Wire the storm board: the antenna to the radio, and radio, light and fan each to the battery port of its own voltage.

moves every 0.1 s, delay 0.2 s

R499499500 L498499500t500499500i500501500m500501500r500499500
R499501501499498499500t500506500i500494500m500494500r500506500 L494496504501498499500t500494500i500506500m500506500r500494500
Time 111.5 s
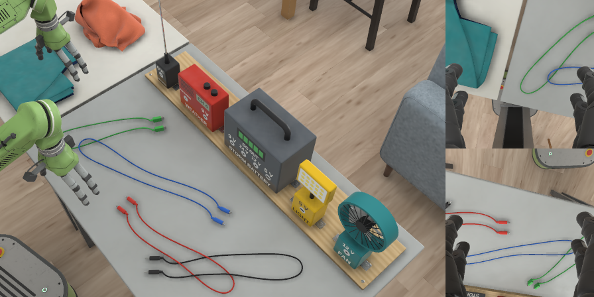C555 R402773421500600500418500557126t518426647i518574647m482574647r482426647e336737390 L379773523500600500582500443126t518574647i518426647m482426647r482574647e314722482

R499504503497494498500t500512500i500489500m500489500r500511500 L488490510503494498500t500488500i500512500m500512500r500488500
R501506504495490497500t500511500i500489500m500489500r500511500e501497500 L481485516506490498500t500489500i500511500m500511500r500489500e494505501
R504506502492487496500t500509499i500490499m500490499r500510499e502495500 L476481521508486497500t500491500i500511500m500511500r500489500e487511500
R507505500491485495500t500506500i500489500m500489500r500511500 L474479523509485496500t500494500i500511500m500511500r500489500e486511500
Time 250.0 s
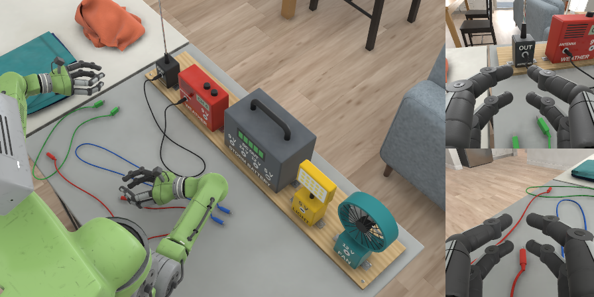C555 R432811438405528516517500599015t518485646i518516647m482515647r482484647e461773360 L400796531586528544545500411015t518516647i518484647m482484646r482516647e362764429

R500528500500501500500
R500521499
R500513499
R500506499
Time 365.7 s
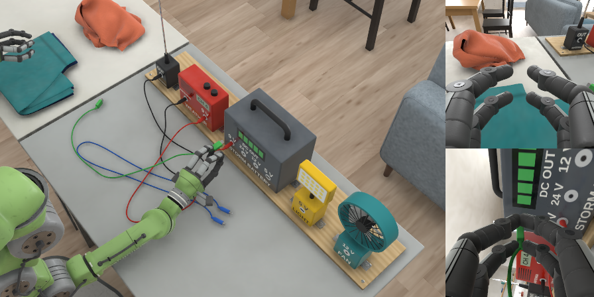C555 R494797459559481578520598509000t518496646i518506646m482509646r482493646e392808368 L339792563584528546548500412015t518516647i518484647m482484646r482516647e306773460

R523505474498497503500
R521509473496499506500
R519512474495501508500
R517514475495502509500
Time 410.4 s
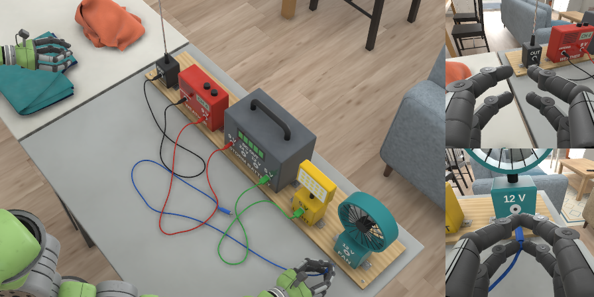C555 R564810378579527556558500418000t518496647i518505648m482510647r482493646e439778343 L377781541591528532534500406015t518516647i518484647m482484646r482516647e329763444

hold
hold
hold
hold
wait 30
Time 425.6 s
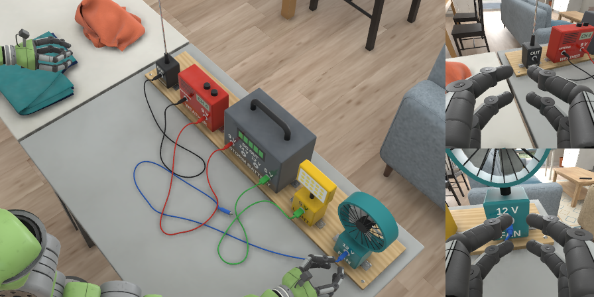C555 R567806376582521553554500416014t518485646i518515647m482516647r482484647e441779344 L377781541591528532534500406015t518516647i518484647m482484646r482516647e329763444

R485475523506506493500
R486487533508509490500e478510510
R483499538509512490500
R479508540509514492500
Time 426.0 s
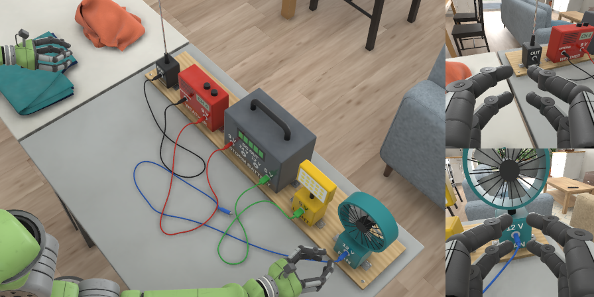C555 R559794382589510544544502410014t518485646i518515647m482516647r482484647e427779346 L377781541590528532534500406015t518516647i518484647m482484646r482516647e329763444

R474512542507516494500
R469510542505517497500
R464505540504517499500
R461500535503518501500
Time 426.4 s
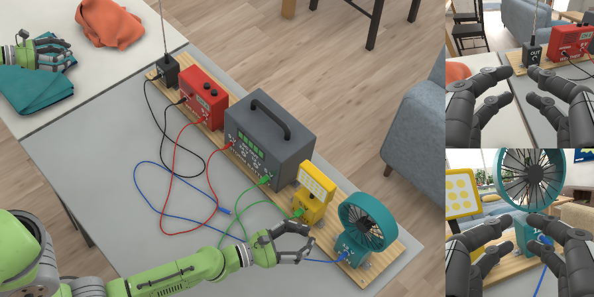C555 R548798399597498523523509403014t518485646i518515647m482515647r482484647e419789350 L377781541590528532534500406015t518516647i518484647m482484646r482516647e329763444

R460498529501518503500
R461498525499518505500
R462499521498518508500
R462500519498517509500
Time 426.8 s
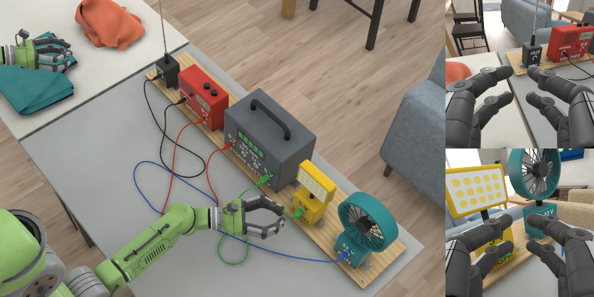C555 R531797412600502497497510401015t518485646i518515647m482515647r482484647e418786356 L376781541590528532534500406015t518516647i518484647m482484646r482516647e329763444

R462502517499516510500
R461504516499516510500
R459507517499517511500
R459509518500516511500
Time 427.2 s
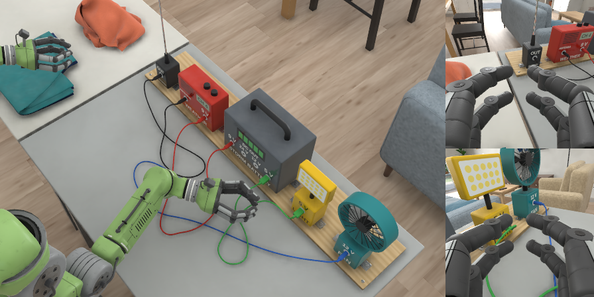C555 R516799419596513476475506403015t518485646i518515647m482515647r482484647e419783364 L377781541590528532534500406015t518516647i518484647m482484646r482516647e329763444

R464511521500513509500
R470513523500509507500
R482514518
R493514510501501502500
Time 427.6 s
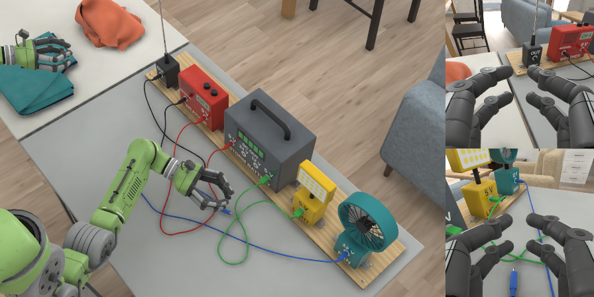C555 R497804429586526456455500411015t518485646i518515647m482515647r482484647e420777383 L376781541590528532534500406015t518516647i518484647m482484646r482516647e329763444

R499509503
hold
hold
hold
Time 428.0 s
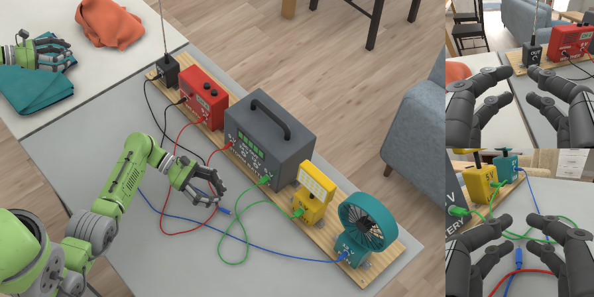C555 R495808432585528456454500411015t518485646i518515647m482515647r482484647e420776387 L376781541591528532534500406015t518516647i518484647m482484646r482516647e329763444

hold
hold
R501500498
hold
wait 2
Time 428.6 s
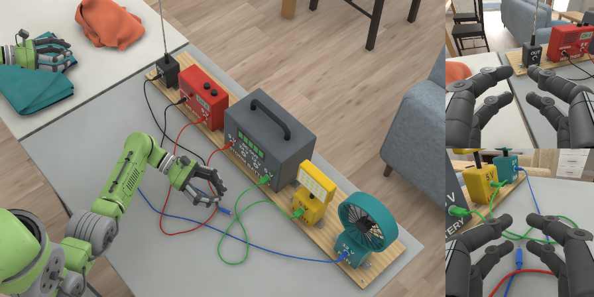C555 R495809431585528456454500411015t518485646i518515647m482515647r482484647e420776386 L376781541591528532534500406015t518516647i518484647m482484646r482516647e329763444

R506510497t500498500i500502500m500502500r500499500
R511522495
R510528495i500501500m500501500
R506528497
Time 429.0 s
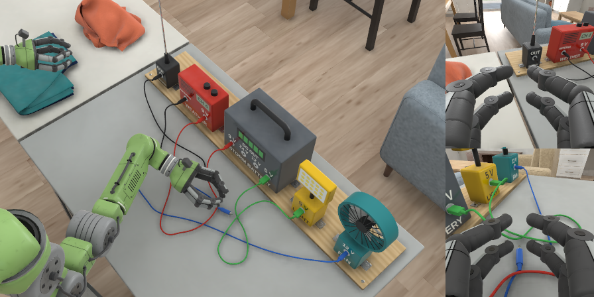C555 R498813431585528455454500411017t518483647i518517647m482517647r482484647e421778387 L376781541591528532534500406015t518516647i518484647m482484646r482516647e329763444

R503522498
R501513499
R497506500501500500500
R493502501i500499500m500499500r500501500
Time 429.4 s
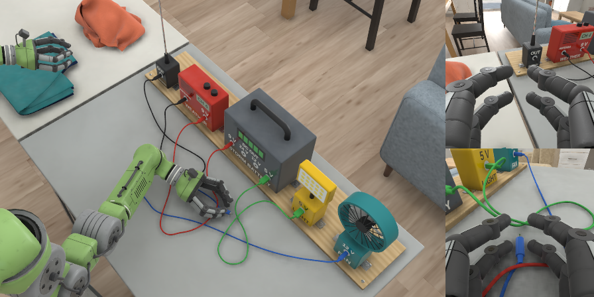C555 R499822430585527455454500411018t518483647i518517647m482517647r482483647e423780389 L377781541591528532534500406015t518516647i518484647m482484646r482516647e329763444

R492500503t500505498i500493497m500492497r500508497
R493500503500500500500t500511496i500484494m500484494r500516494
Rt500515494i500478490m500478490r500522490
R499501499t500496502i500506502m500506502r500494502
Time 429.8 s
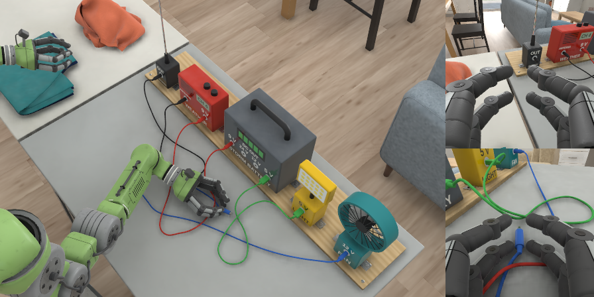C555 R497823431585528456454500411011t518486645i518513645m482513645r482488645e422780390 L376781541591528532534500406015t518516647i518484647m482484646r482516647e329763444

Rm500508503r500491503
Rm500509503r500490503
Rm500508502r500493502
R501501498m500506502
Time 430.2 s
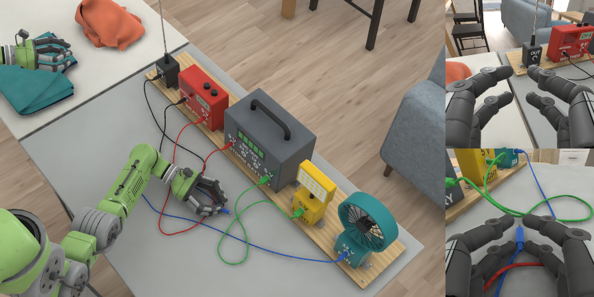C555 R496823432585527456454501411013t518485646i518514646m482514646r482485646e422780390 L376781541591528532534500406015t518516647i518484647m482484646r482516647e329763444

Rm500505502r500497501
Ri500500501r500498501
R500501498r500499501
R499501498t500503500i500498500m500498500r500503500
Rt500505500i500495500m500494500r500507499
Rt500505500i500495500m500493499r500508499
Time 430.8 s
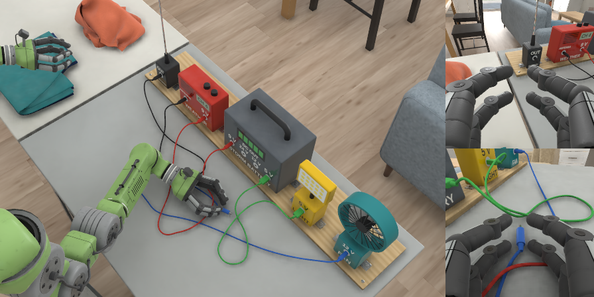C555 R496823432585527456454501411014t518485647i518515647m482517647r482482648e422779390 L376781541591528532534500406015t518516647i518484647m482484646r482516647e329763444

Rt500505500i500495500m500493499r500508499
Rt500505500i500495500m500492499r500506499
Rt500505500i500495500m500493499r500506500
Rt500505500i500495500m500497499r500501500
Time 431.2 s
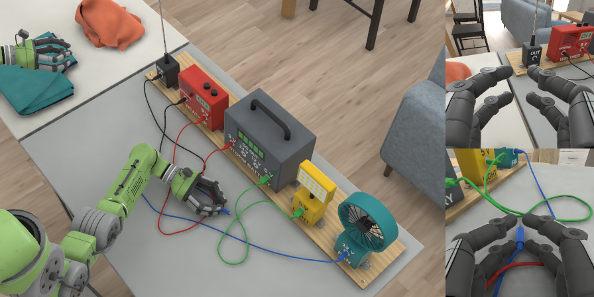C555 R496823432585527455454500411001t518492647i518509647m482512648r482490647e422780390 L376781541591528532534500406015t518516647i518484647m482484646r482516647e329763444

Rt500505500i500494500
Rt500506500i500493499
Rt500504498i500494497m500494498r500506498
Rt500508495i500487493m500487495r500513495
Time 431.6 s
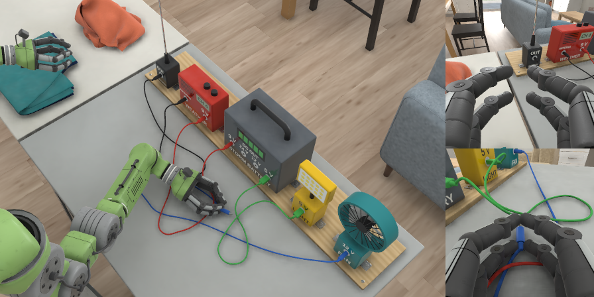C555 R496823432585527455454500411000t518495648i518507649m482512648r482490647e422780390 L376781541591528532534500406015t518516647i518484647m482484646r482516647e329763444

Rt500509495i500487494m500486495
Ri500487494m500486495
Rt500510496i500486494m500485494r500513495
Ri500484493m500484493r500514494
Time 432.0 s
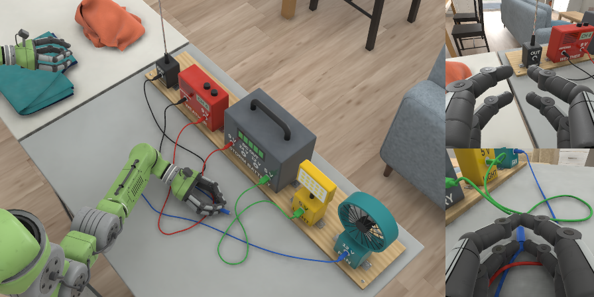C555 R496823432585527455454500411000t518496647i518507648m482511648r482493647e422780390 L376781541591528532534500406015t518516647i518484647m482484646r482516647e329763444

Rt500511495i500483492m500483493r500515493
Rt500512494i500482491m500481492r500516492
Rt500513494i500480491m500480491r500518492
Rt500514493i500479489m500479490r500519491
Ri500478488m500478489r500520490
Rt500515492i500477487m500476488r500521489
Rt500516491i500476486m500475487r500522488
Rt500517491i500475486m500474487r500523488
Rt500518490i500474485m500473486r500524486
Ri500472484m500472485r500526486
Rt500519489i500471483m500471484r500527485
Rt500520489i500470482m500470483r500528484
Rt500521488i500469481m500468482r500529483
Rt500522487i500468480m500467481r500530482
Ri500467479m500466480r500531481
Rt500523486i500466478m500465479r500532480
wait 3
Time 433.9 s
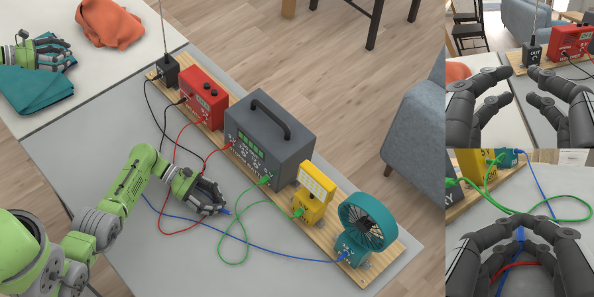C555 R496823432585527455454500411000t518497647i518506647m482510647r482493647e422780390 L376781541591528532534500406015t518516647i518484647m482484646r482516647e329763444

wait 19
R501499498
R501488498500500501500
R501476499500499502500
R501471500501495504500
R501474499501490507500
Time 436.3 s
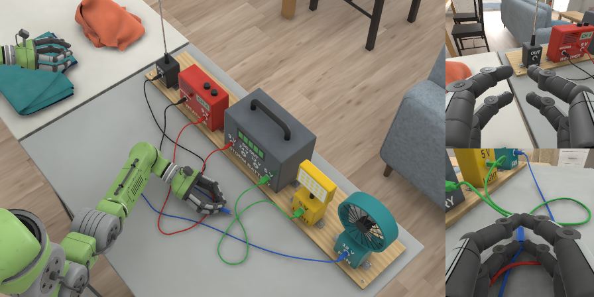C555 R496819432585529456454499411000t518497647i518506647m482510647r482493647e421779388 L377781541591528532534500406015t518516647i518484647m482484646r482516647e329763444

R501479499502487509500
R502484500502487510500
R503486501503487511500
R503487502504486511500
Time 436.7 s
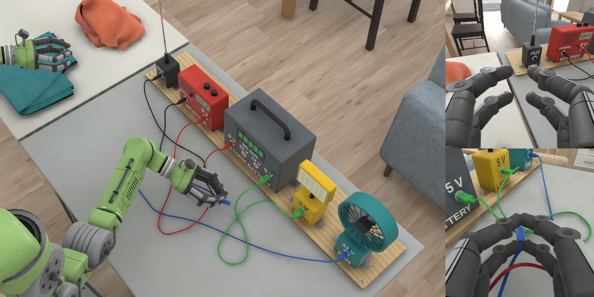C555 R497810433587539470468497405000t518497647i518506647m482510647r482493647e419779380 L376781541591528532533500406015t518516647i518484647m482484646r482516647e328763444

R503487502504486510500
R504486502504485509500
R505486504505484506500
R506488505506484503500
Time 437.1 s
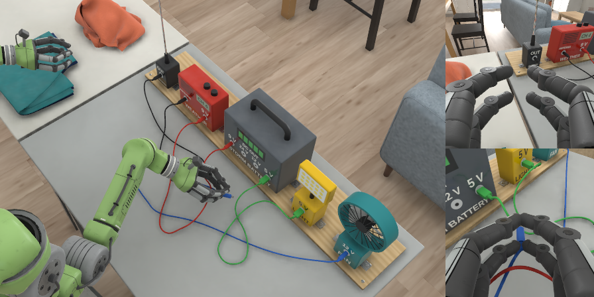C555 R498804435583555493492499400000t518497647i518506647m482510647r482493647e417778368 L376781541591528532533500406015t518516647i518484647m482484646r482516647e329763444

R506490507506484499500
R507493508505484495500
R507497508504485491500
R506501508504485489500
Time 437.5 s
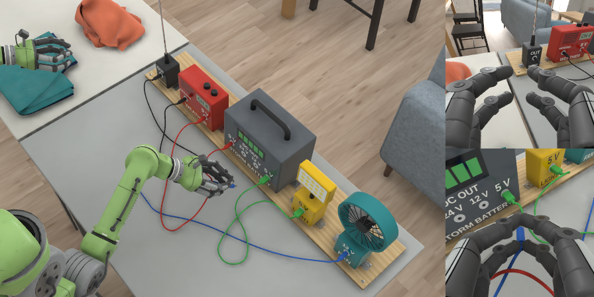C555 R500800439582556515514506401000t518497647i518506647m482510647r482493647e416779362 L376781541591528532534500406015t518516647i518484647m482484646r482516647e329763444

R505504507503486489500
R506507506502486488500
R505510504501486488500
R504512502501486489500
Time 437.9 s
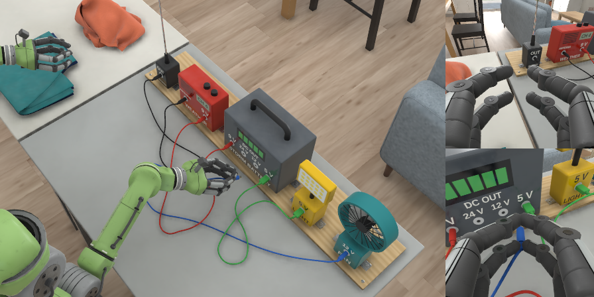C555 R503801443584542535536507407000t518497647i518506647m482510647r482493647e414783355 L376781541591528532534500406015t518516647i518484647m482484646r482516647e329763444

R504513502501485491500
R504513501501486494500
R503512500500490496500
R502510500500493498500
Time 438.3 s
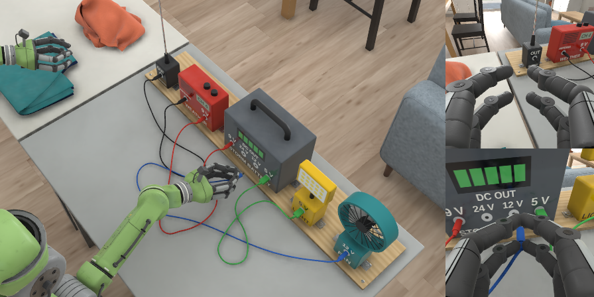C555 R505806445579530553555501417000t518497647i518506647m482510647r482493647e411787349 L376781541591528532534500406015t518516647i518484647m482484646r482516647e329763444

R502506500
hold
hold
hold
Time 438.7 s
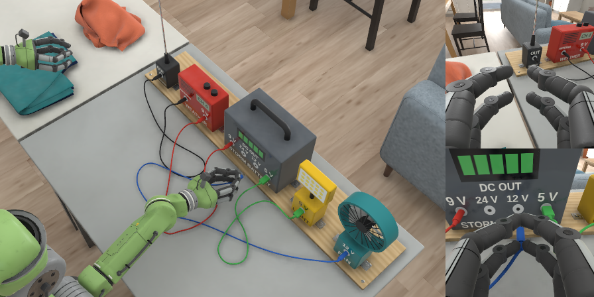C555 R506809446575528560562500422000t518497647i518506647m482510647r482493647e411787348 L376781541591528532534500406015t518516647i518484647m482484646r482516647e329763444

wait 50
R507499505502499498500t500526483i500462473m500461474r500536475
R514499511503498497500t500530480i500458467m500457469r500540470
R515499513t500530479i500457466m500457468r500541469
R513499511501499499500m500457468
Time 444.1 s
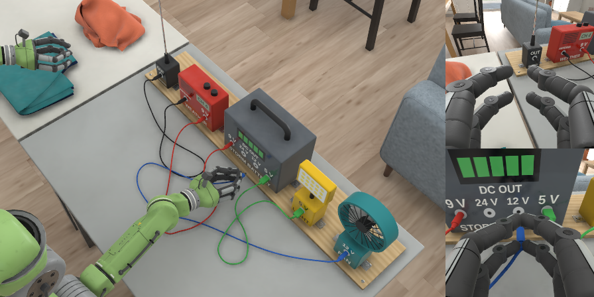C555 R508809448575525561563500422000t518497647i518506647m482509647r482493647e412788349 L376781541591528532534500406015t518516647i518484647m482484646r482516647e329763444

R511498508
R508499505
R506499504
R505500503
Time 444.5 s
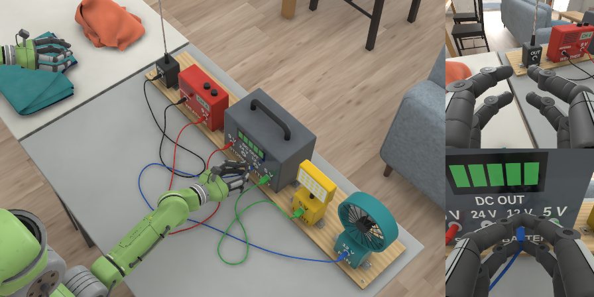C555 R513809453575523562564500423000t518497646i518506647m482509647r482493647e417788354 L377781541591528532534500406015t518516647i518484647m482484646r482516647e329763444

hold
hold
hold
hold
hold
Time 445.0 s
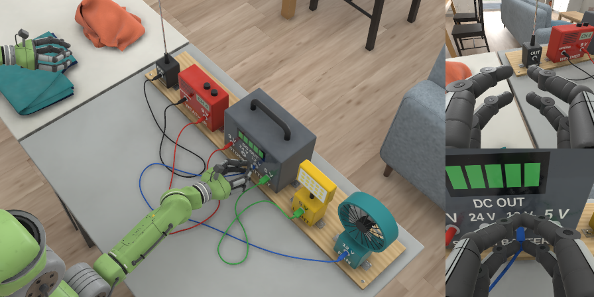C555 R515809454575524562564500423000t518497646i518506647m482509647r482493646e418787356 L376781541591528532534500406015t518516647i518484647m482484646r482516647e329763444

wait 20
R504498502
R506498504
R507498504r500541469
R508498505
hold
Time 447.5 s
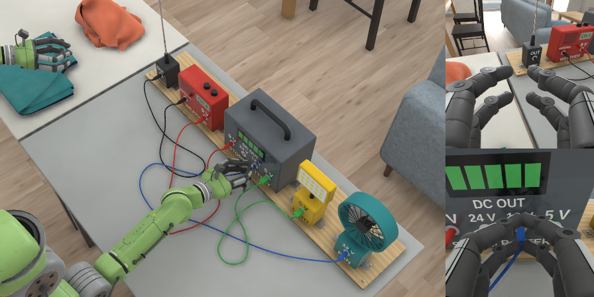C555 R515809454575524562564500423000t518497646i518506647m482509647r482494646e419787357 L376781541591528532534500406015t518516647i518484647m482484646r482516647e329763444

hold
hold
hold
hold
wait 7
